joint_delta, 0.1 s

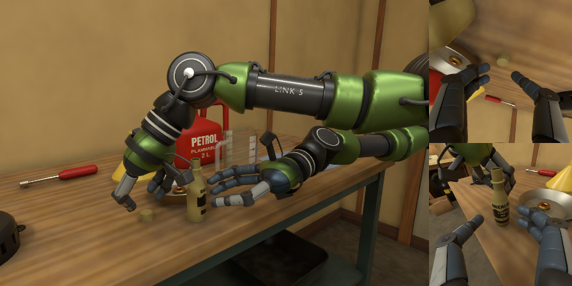R joints -29 14 80 55 -26 44, 692 118 53, 95 17 -26, 18 -98 0, 57, tips 0 -38 145, 12 37 146, -12 37 146. L joints -5 46 52 -17 -62 -105, 827 139 48, 30 -40 -87, 57 81 -17, 36, tips 0 27 145, 12 -26 146, -12 -26 146. Torso joints 580. Camera 643 608 266, 11 -97 -23, -99 -11 -1

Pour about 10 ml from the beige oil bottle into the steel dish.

R509535442549504446501t500500500i500499500m500499500 L498504461492533516501t500500500i500500500m500500500
